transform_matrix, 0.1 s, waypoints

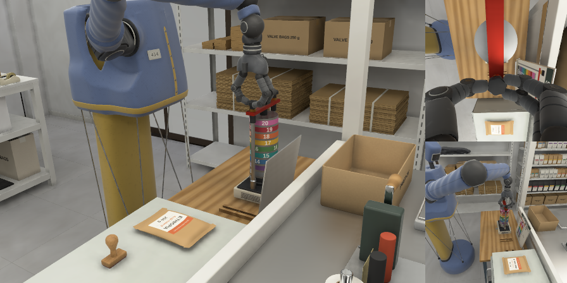R 716 -210 1132, -1 0 -100, 99 -10 -1, 25, tips 0 -25 158, 15 22 160, -15 22 160. Base. Camera 1409 -1475 1556, -53 77 -36, 83 55 -4
matrix: 0.102 0.995 -0.006 0.716 0.995 -0.102 -0.005 -0.210 -0.005 -0.005 -1.000 1.132; gripper: 0.025; thumb: 0.000 -0.025 0.158; index: 0.015 0.022 0.160; middle: -0.015 0.022 0.160
base: 0.000 0.000 0.000

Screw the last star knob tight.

matrix: 0.127 0.992 -0.001 0.716 0.992 -0.127 -0.009 -0.210 -0.010 0.000 -1.000 1.131; gripper: 0.035; thumb: 0.000 -0.031 0.158; index: 0.015 0.029 0.160; middle: -0.015 0.029 0.160
base: 0.000 0.000 -0.001
